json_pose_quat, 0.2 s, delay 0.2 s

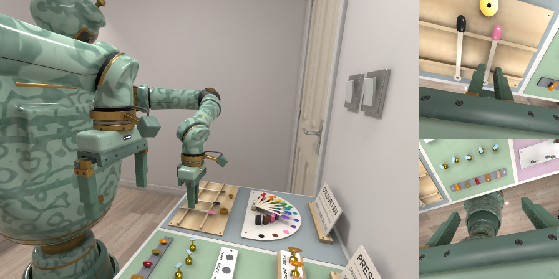R 385 -141 180, 0 0 -100, 0 -100 0, 110. L 414 116 36, 0 0 -100, 6 -100 0, 18. Base. Camera 653 -420 366, -32 92 -23, 94 34 2
{"right": {"position": [0.385, -0.141, 0.180], "rotation": [0.000, 1.000, 0.000, -0.001], "gripper": 0.110}, "left": {"position": [0.414, 0.116, 0.036], "rotation": [0.002, 1.000, 0.030, 0.002], "gripper": 0.018}, "base": [0.000, 0.000, 0.000]}

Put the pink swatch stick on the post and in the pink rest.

{"left": {"position": [0.414, 0.116, 0.029]}}
